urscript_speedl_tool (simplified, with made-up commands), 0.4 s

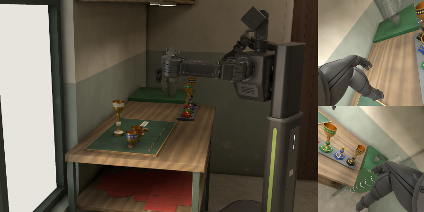R 451 365 2628, 0 100 0, -90 0 43, 81, tips 13 -10 103, 18 89 104, 3 90 105, -11 90 102, -24 88 86. L 31 415 2341, 0 100 1, 58 1 -81, 68, tips 12 1 104, 20 -79 105, 5 -79 105, -8 -34 55, -18 -33 50. Base. Camera 1394, 0 23 97, 100 -1 0

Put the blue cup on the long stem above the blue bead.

right: speedl(in_tool([0.001, 0.000, 0.000, 0.00, 0.00, 0.00]), a=5)
right: rq_move(0)
right: set_thumb([0.000, 0.000, 0.000])
right: set_index([0.000, 0.000, 0.000])
right: set_middle([0.000, 0.000, 0.000])
right: set_ring([0.000, 0.000, 0.000])
right: set_little([0.000, 0.000, 0.000])
left: speedl(in_tool([-0.205, 0.112, 0.014, 0.01, 0.00, -0.30]), a=5)
left: rq_move(41)
left: set_thumb([0.000, 0.000, 0.000])
left: set_index([0.000, 0.000, 0.000])
left: set_middle([0.000, 0.000, 0.000])
left: set_ring([0.000, 0.000, 0.000])
left: set_little([0.000, 0.000, 0.000])
set_base([0.000, 0.000, 0.000])
